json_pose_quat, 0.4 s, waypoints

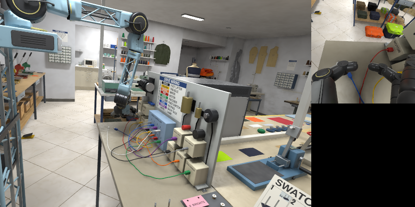R 583 310 111, 22 70 -68, 98 -15 16, 25, tips 0 -25 158, 30 122 159, 0 23 160, -30 124 157. Base. Camera 230 -982 565, 43 87 -24, 90 -41 11
{"arm": {"position": [0.583, 0.310, 0.111], "rotation": [0.200, -0.675, -0.619, -0.347], "gripper": 0.025, "thumb": [0.000, -0.025, 0.158], "index": [0.030, 0.122, 0.159], "middle": [0.000, 0.023, 0.160], "ring": [-0.030, 0.124, 0.157]}, "base": [0.000, 0.000, 0.000]}

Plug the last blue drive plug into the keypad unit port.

{"arm": {"position": [0.551, 0.284, 0.047], "rotation": [0.290, -0.506, -0.762, -0.283], "index": [0.030, 0.126, 0.156], "middle": [0.000, 0.024, 0.161]}, "base": [0.000, 0.000, -0.001]}
